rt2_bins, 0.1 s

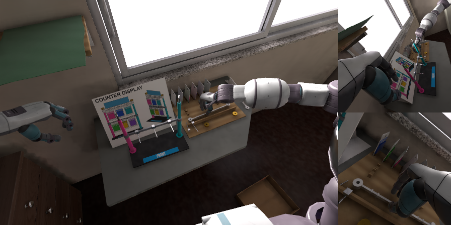R 768 -46 45, -3 -2 -100, 98 21 -4, 22, tips 21 37 153, 30 79 154, 6 79 154. L 508 584 418, 15 -14 -98, -69 70 -21, 24, tips 21 -35 153, 30 -80 155, 6 -80 155. Base. Camera 132 279 865, 63 -9 -77, -21 -98 -5

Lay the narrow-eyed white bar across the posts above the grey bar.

0 128 128 125 128 128 128 207 128 128 128 128 128 128 128 128 128 128 128 128 128 128 128 202 128 128 128 128 128 128 128 128 128 128 128 128
